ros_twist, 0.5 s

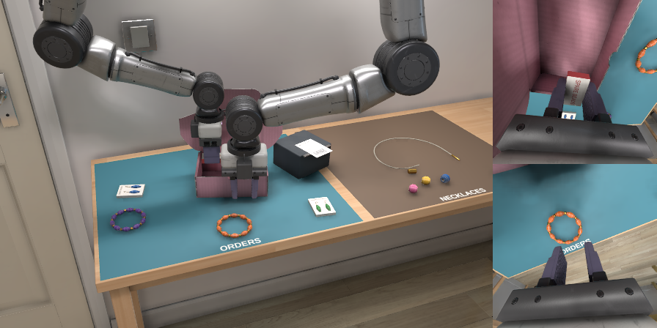R -13 -1 107, 0 0 -100, -6 -100 0, 31. L 161 68 100, 0 0 -100, -100 5 0, 29. Base. Camera -804 52 650, 85 -6 -52, -8 -100 -1

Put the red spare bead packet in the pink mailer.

right_twist: {linear: {x: 0.000, y: 0.000, z: 0.000}, angular: {x: 0.00, y: 0.00, z: 0.00}}
right_gripper: {position: 0.031}
left_twist: {linear: {x: 0.008, y: -0.005, z: 0.000}, angular: {x: 0.00, y: 0.00, z: -0.01}}
left_gripper: {position: 0.027}
cmd_vel: {linear: {x: 0.000, y: 0.000}, angular: {z: 0.000}}
